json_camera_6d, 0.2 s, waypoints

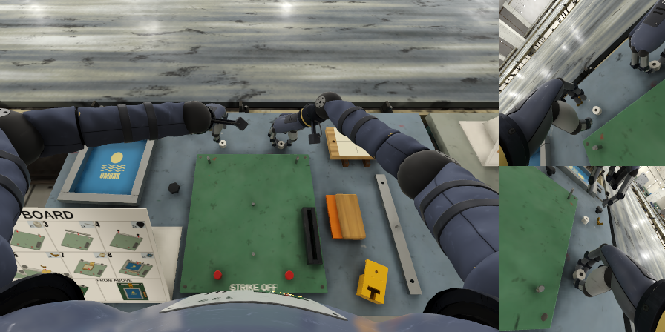R 109 -76 838, 0 50 86, -96 -23 14, 14, tips 16 32 124, 24 61 125, 6 61 125, -10 40 63, -21 39 57. L -91 -105 760, 0 46 89, -15 88 -46, 39, tips 15 -20 124, 24 -74 125, 6 -74 125, -10 -40 66, -21 -39 60. Base. Head 2 60. Camera 704, 0 -50 -87
{"right": {"position": [0.109, -0.076, 0.838], "rotation": [-0.264, 0.833, -0.486, -0.965, -0.226, 0.135], "gripper": 0.014, "thumb": [0.016, 0.032, 0.124], "index": [0.024, 0.061, 0.125], "middle": [0.006, 0.061, 0.125], "ring": [-0.010, 0.040, 0.063], "little": [-0.021, 0.039, 0.057]}, "left": {"position": [-0.091, -0.105, 0.760], "rotation": [0.989, 0.132, -0.067, -0.148, 0.876, -0.459], "gripper": 0.039, "thumb": [0.015, -0.020, 0.124], "index": [0.024, -0.074, 0.125], "middle": [0.006, -0.074, 0.125], "ring": [-0.010, -0.040, 0.066], "little": [-0.021, -0.039, 0.060]}, "base": [0.000, 0.000, 0.000], "head": [0.033, 1.046]}

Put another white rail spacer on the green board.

{"right": {"position": [0.110, -0.076, 0.839], "rotation": [-0.264, 0.833, -0.486, -0.965, -0.226, 0.135], "gripper": 0.000, "thumb": [0.017, 0.050, 0.117], "index": [0.022, 0.051, 0.122], "middle": [0.006, 0.051, 0.121], "ring": [-0.010, 0.040, 0.060], "little": [-0.020, 0.039, 0.054]}, "left": {"position": [-0.089, -0.105, 0.791], "rotation": [0.970, 0.209, -0.120, -0.241, 0.844, -0.479], "gripper": 0.039, "thumb": [0.015, -0.020, 0.124], "index": [0.024, -0.074, 0.125], "middle": [0.006, -0.074, 0.125], "ring": [-0.010, -0.040, 0.066], "little": [-0.021, -0.039, 0.060]}, "base": [0.000, 0.000, 0.000], "head": [0.030, 1.044]}
